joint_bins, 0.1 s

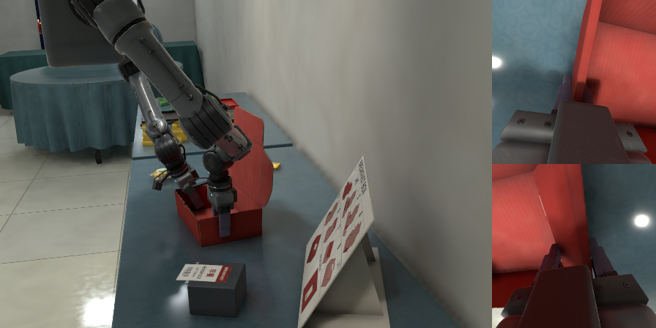R joints 33 21 -81 80 -58 -45 127, 315 -58 819, -1 5 -100, 5 -100 -5, 51. L joints 30 43 -102 97 3 -55 100, 302 193 806, 39 2 -92, 5 -100 0, 13. Torso joints 628. Base. Camera -50 -1519 1479, 28 91 -30, 95 -31 -4

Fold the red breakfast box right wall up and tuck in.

128 126 125 125 132 125 126 91 128 128 128 128 128 128 128 11 128 128 128 128
